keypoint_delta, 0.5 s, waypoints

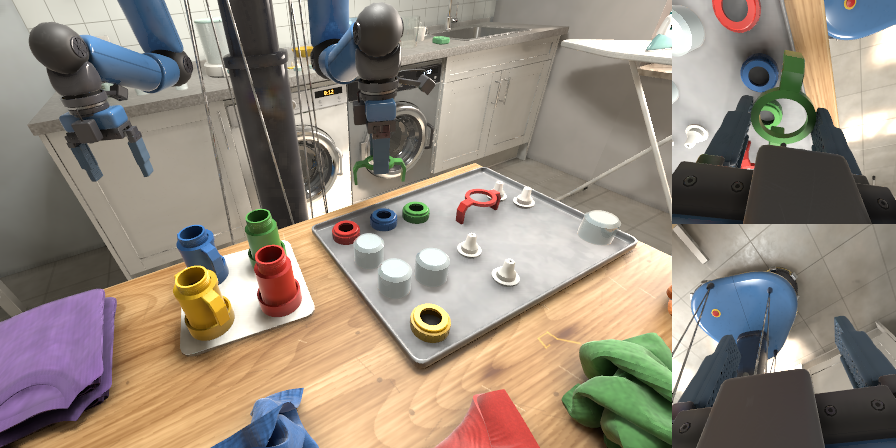R -458 277 610, 0 100 0, -100 0 -7, 94. L 65 287 607, 1 100 0, -1 0 100, 59. Base. Camera 423, -4 58 81, 100 7 0

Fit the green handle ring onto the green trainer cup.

R500500500 L343495428519508450456489486 B500500500
